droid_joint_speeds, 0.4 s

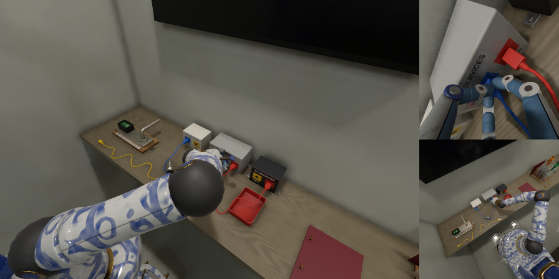R joints 49 61 57 116 33 -39 107, 657 -28 57, 77 2 -64, -64 -2 -77, 3, tips 0 0 139, 13 6 145, -12 6 145. Torso joints 493. Base. Camera 127 -352 705, 61 46 -65, 62 -79 2

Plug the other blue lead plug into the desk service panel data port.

[0.06, -0.01, 0.02, 0.10, -0.05, -0.05, 0.04, 0.97, 0.000, -0.003, 0.002, 0.000, 0.000, 0.000, 0.000, 0.000, 0.000, 0.000, 0.001, 0.000, 0.001]
